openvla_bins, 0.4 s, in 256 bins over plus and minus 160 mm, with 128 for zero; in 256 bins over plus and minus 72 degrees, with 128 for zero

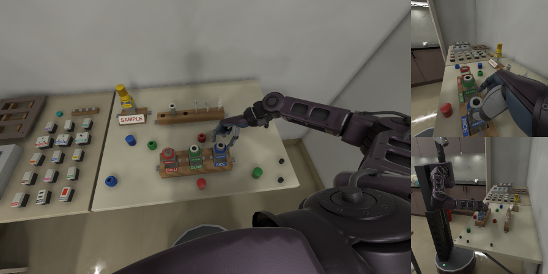R 53 19 596, -36 87 35, -86 -45 25, 24, tips 13 14 104, 13 65 106, 5 36 61, -9 34 52, -19 34 48. Base. Head -19 58. Camera 660, 0 -54 -84

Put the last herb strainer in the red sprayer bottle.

128 127 125 128 128 128 76 128 128 128 128 128 128 128 128 128 128 128 131 128 128 129 128 128 128 128 128
